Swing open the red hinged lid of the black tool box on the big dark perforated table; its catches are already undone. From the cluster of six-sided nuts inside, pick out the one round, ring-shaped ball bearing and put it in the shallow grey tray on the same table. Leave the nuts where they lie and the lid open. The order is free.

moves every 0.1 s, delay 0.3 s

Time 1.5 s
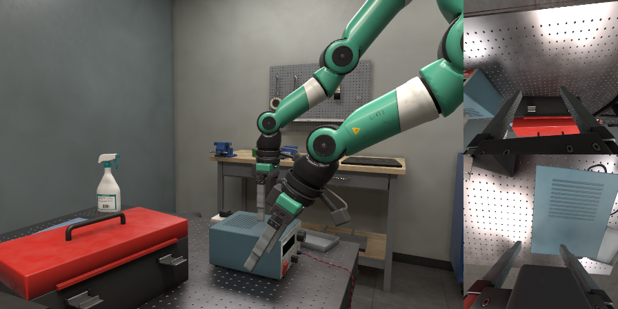C506 R524567472500600500544500590080e568462468 L513566402457588521456500410080e583475367

hold
R496500502500500502500 L500499500499502501500
R491500505501500506500 L500497499498505502500
R485498510501500511500 L501493498495510505500
R481495514502500516500 L501490497493515507500
R480489518503500520500 L501488497491519509500
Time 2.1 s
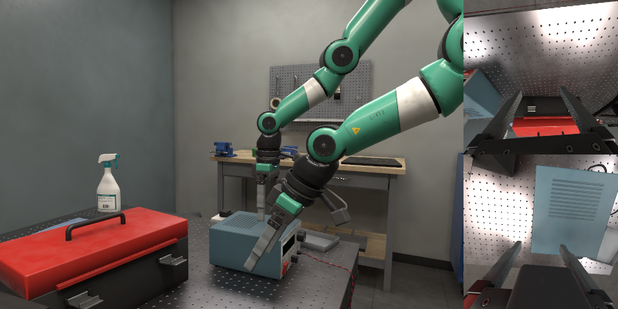C506 R524567472500600500544500590080e568463468 L513566402457588521455500411080e583475367

R481482521505500522500 L500486497490521510500
R485475522506500523500 L501486496490521510500
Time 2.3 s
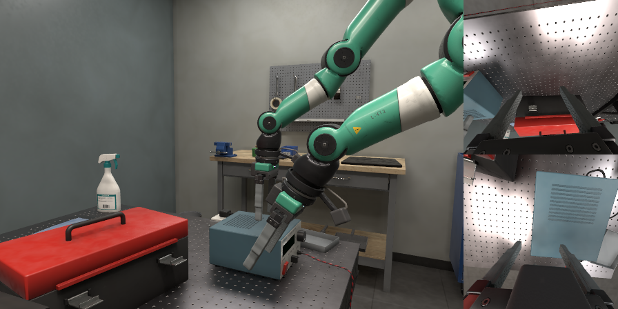C506 R522567474495600501544502590080e570464469 L513565402456587521452497412080e584475367

R490469523507500523500 L501485496489521510500
R496463523507501523500 L501485496489521511500
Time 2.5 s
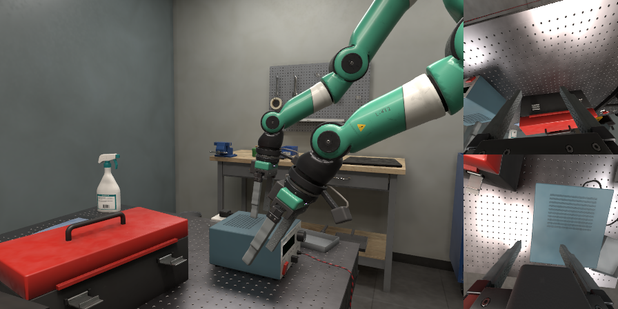C506 R519566476485599501544505590080e576468469 L513563401455586522444491418080e586474366

R503457523508501523500 L501484496489521511500
R511450522509501523500 L502485495488520511500
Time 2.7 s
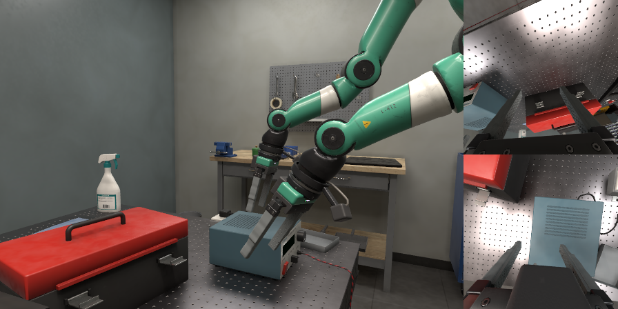C506 R516562480474596504543508590080e584471469 L514561401453585522435484426080e588474365

R520445521510501522500 L501484495488520511500
R528443519511502520500 L501484496488520511500
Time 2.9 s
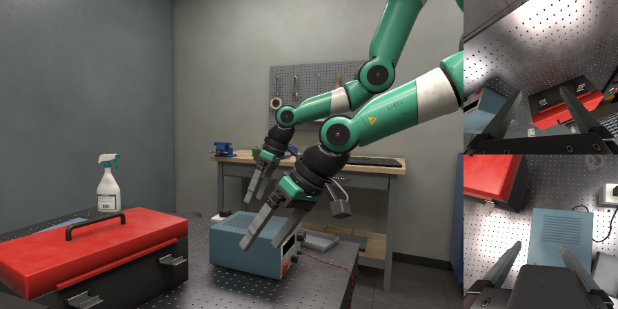C506 R515557483462592507542510590080e593474468 L514559400451584523428476435080e590473364

R535443516511502517500 L501483496488520511500
R540444513510502514500 L502483496487520511500
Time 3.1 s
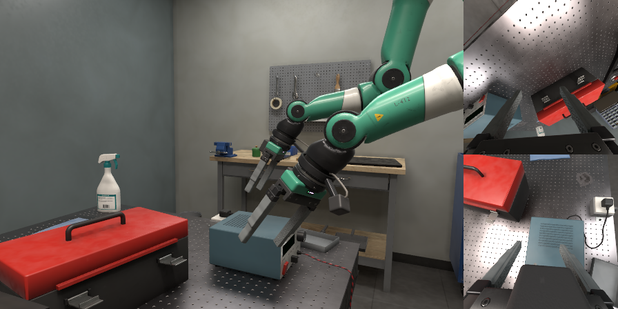C506 R516550487451586511541512590080e602476467 L514556400449582524423468445080e592472364

R544446510510502512500 L502482496487519511500
R546448507509502509500 L501482496486519511500
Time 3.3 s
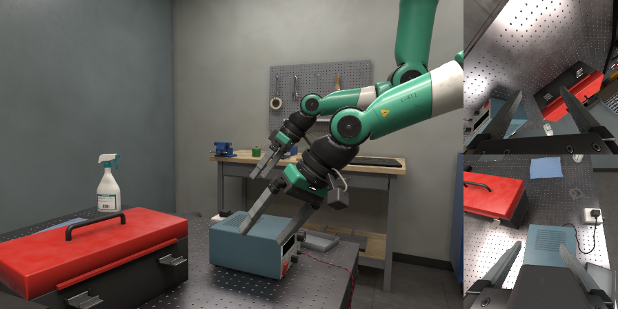C506 R520541490441579516541512591080e613477464 L514554399446581524420460456080e594471363

R548450504509503507500 L501482496486519511500
R548452502509503505500 L501482496486519511500
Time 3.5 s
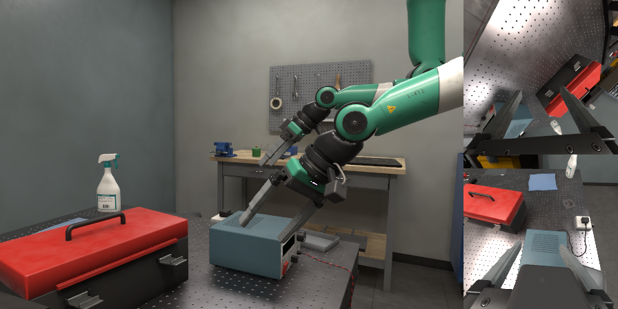C506 R526532492435573521541510591080e623476461 L515551398444579525418452468080e597470362

R546455500508503504500 L501481496486519511500
R540462500507502503500 L502481496486518511500
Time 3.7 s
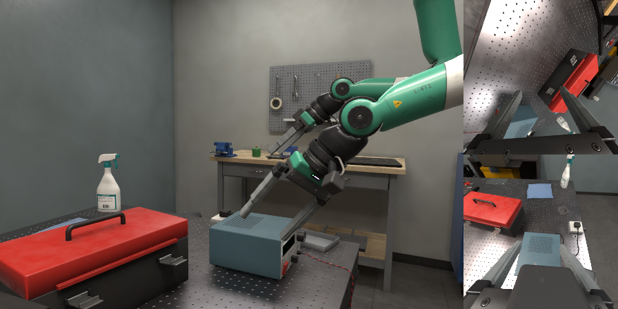C506 R535521494431568526541507591080e636472455 L515548398442578525419444484080e600468361

R531470500505502502500 L501481496487517511500
R520481500 L501484497488514509500
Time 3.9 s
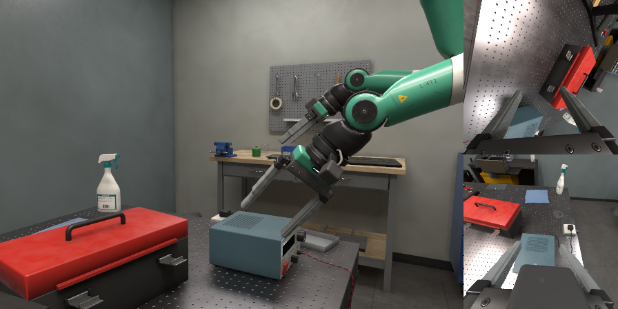C506 R540515494430565529542505591080e640471453 L515545397441577525420440494080e601468361

R510490500502501501500 L500487498491511508500
L500492499494507505500
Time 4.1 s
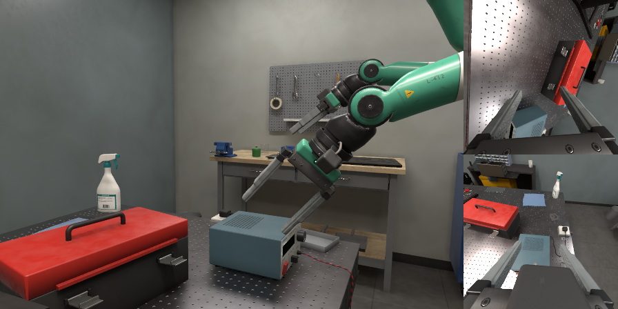C506 R547509494429563533543502590080e647467449 L515542397439575525424435507080e603467360

R501499500 L501496499497504503500
hold
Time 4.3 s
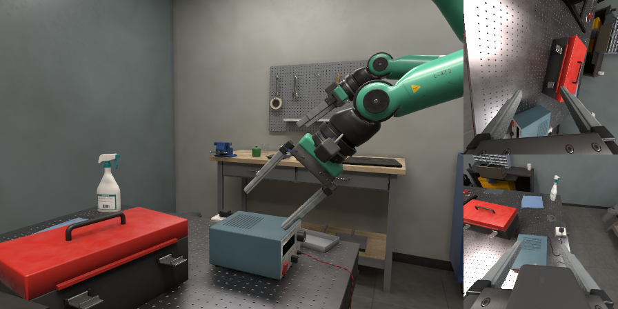C506 R551505494429561535544501590080e650464446 L516540396437573526429432518080e605466360

hold
hold
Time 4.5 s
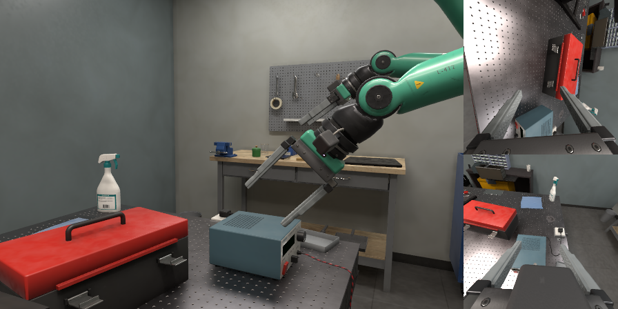C506 R552504494429561535544500590080e651463445 L516538396436572526432431525080e606465359

hold
B501500499
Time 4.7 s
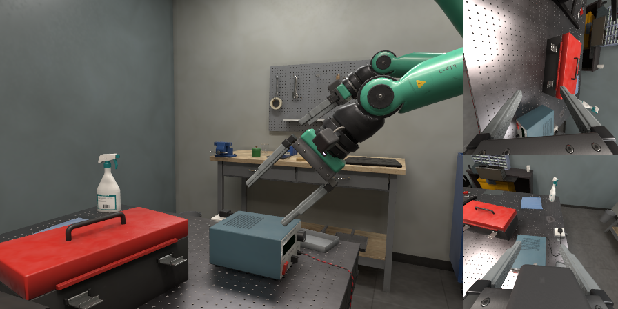C506 R552504494429560535544500590080e651463445 L516538396435572526433430526080e606465359

B507503496
L499500500 B517509490
B529515483
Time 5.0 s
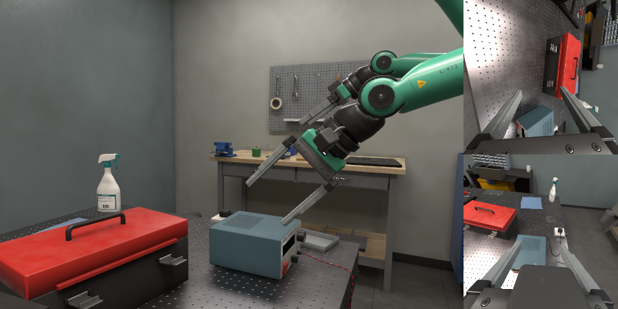C506 R552504494429560535544500590080e651463445 L516538396435572526433430526080e606465359

B540520476
B549524470
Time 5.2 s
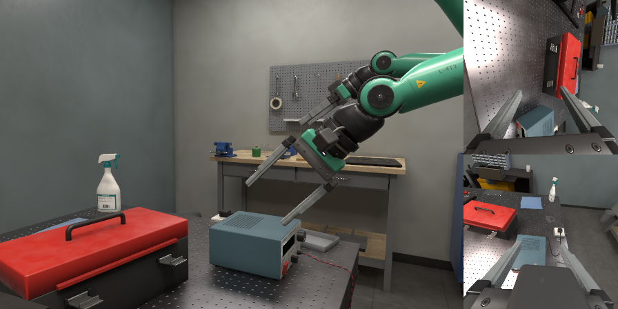C506 R552504494429560536545500589080e648463444 L514538396436572526433430527080e602465359

B556527466
B561528464
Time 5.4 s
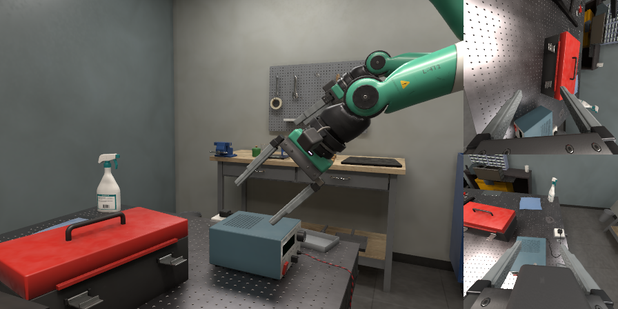C506 R548504495430560537547500588080e645463443 L509538397436572527434430528080e598465359

B562529464
B560528464
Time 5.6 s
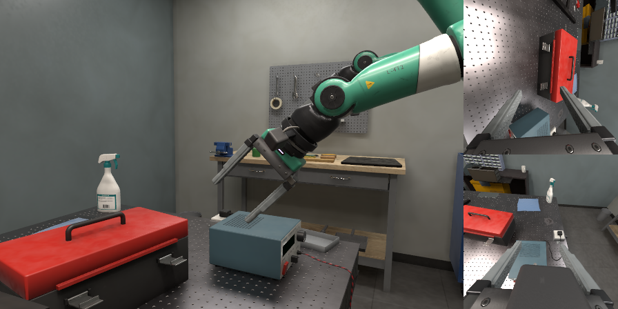C506 R540504496431560540550500586080e635463441 L497538401437572530435430531080e585465359

B556527466
B550524470
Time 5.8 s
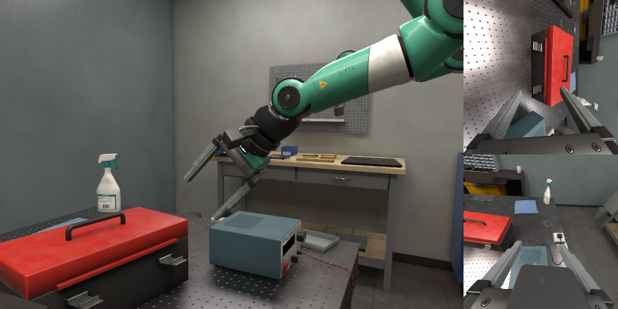C506 R530504499433560543555500584080e623463439 L482538406439572533437430534080e568465359

B542520475
B531515481
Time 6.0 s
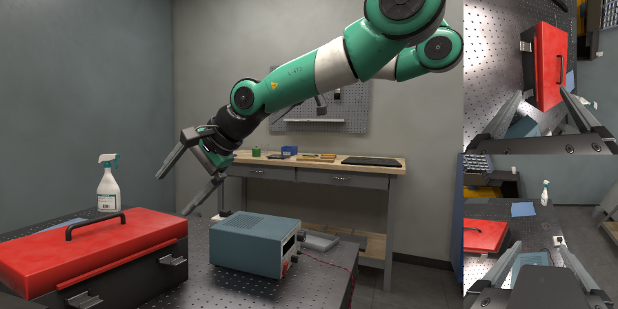C506 R521504502435560547559500581080e610463437 L468538411440572536439430537080e551465361

B519509488
B508504495
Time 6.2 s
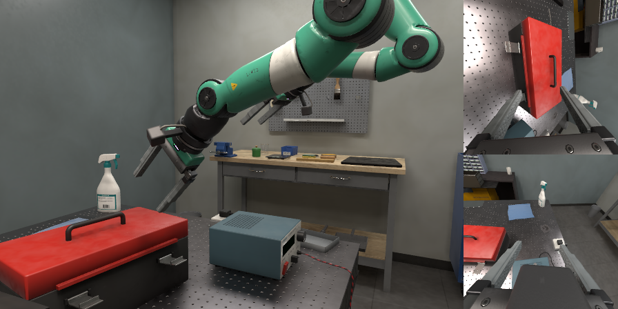C506 R512504505438560550562500578080e599463437 L455538417442572539440430540080e536465363

hold
hold
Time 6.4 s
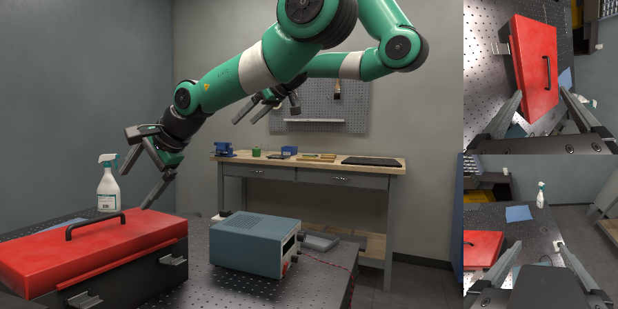C506 R507504508439560552565500576080e591463436 L447537421443572541442430542080e527465365

hold
hold
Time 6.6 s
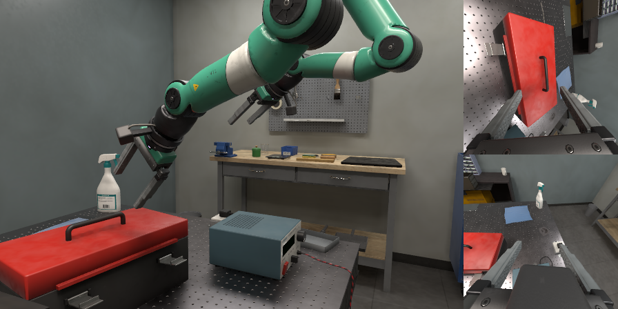C506 R505504508440560552565500576080e589463436 L445538423444572541442430542080e524465365

hold
R500503500 L500503500
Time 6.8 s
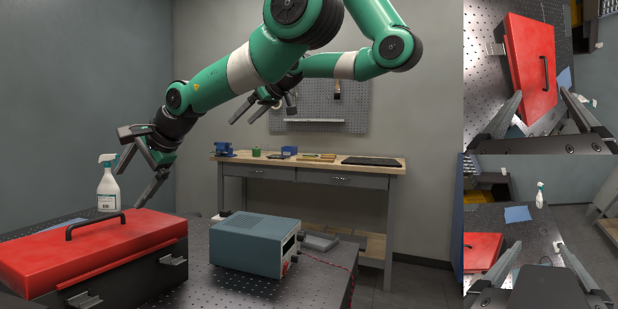C506 R506504508440560552565500576080e589463436 L446538422444572541442430542080e524465365

R500510500e500509500 L500510500e500509500
R500519500e500518500 L500519500e500518500
R500527500e500526500 L500528500e499526500
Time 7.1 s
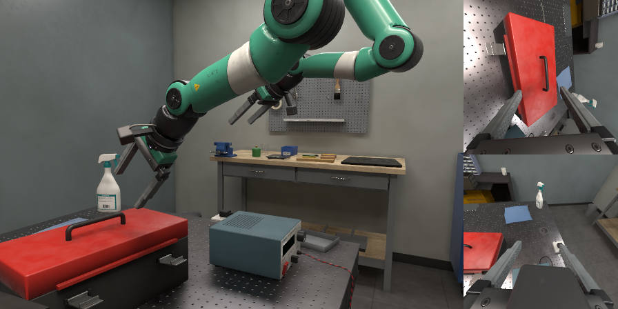C506 R506504508440560552565500576080e589463436 L446538422444572541442430542080e524465365

R500531500e500528500 L500531500e499529501
R500530500e500528500 L500530500e499529501
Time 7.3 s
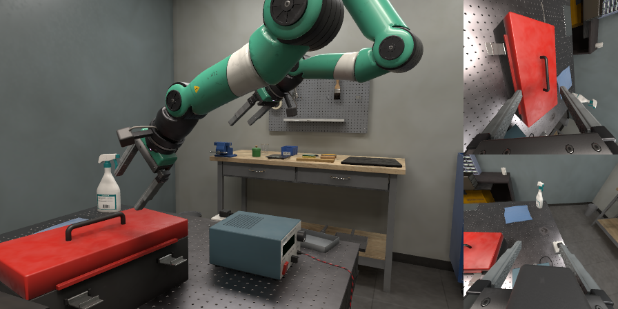C506 R506505508440560552565500576080e589463436 L446539422444572541442430542080e524465365

R500525500e500528500 L500524500e501527499
Re500521500 L500515500e502519499
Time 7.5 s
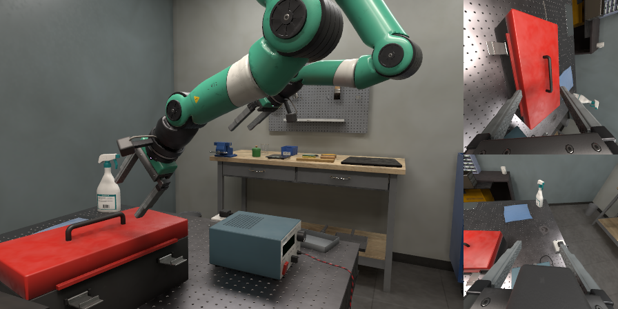C506 R506510508440560552565500576080e589467436 L446544422444572541442430542080e524469365

R500507500
hold
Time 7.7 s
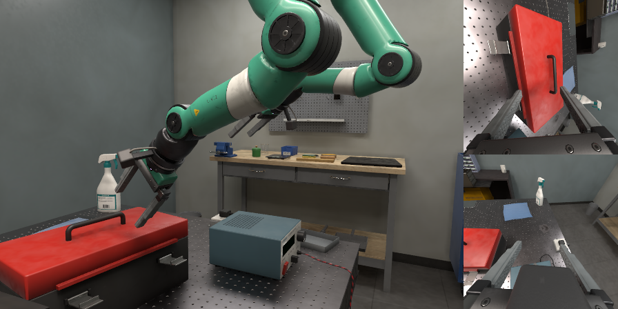C506 R506515508440560552565500576080e589472436 L446549422444572541442430542080e524474365

hold
hold
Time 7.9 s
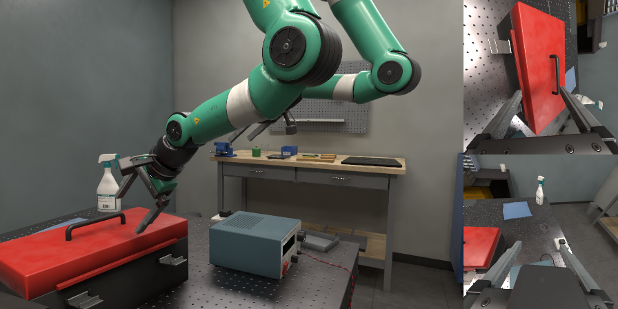C506 R506517508440560552565500576080e589476436 L446551422444572541442430542080e524478365

L498512501502500502500
L497524502504500505500
L495540503506500508500
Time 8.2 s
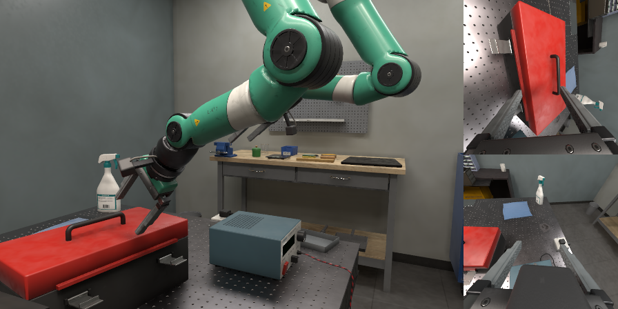C506 R506517508440560552565500576080e589477436 L446551422444572541442430542080e524478365

L494548504507500510500
L492550507507500510500
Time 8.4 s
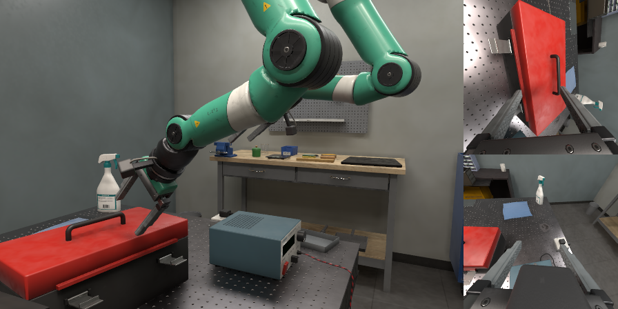C506 R506517508440560552565500576080e589477436 L445553423443571542443430542080e524479365

L489544509507500509500
L485530511505500507500
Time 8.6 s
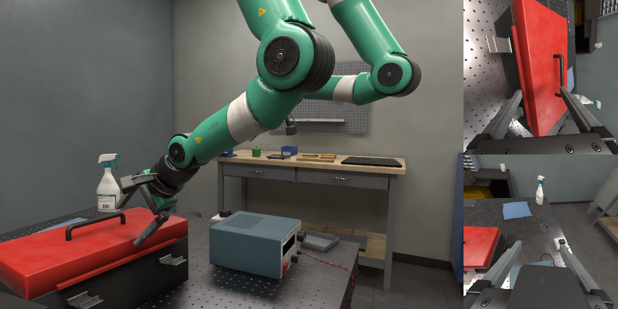C506 R506517508440560552565500576080e589477436 L445559423440567544446426539080e522480367

L483517512
L486505510501500502500
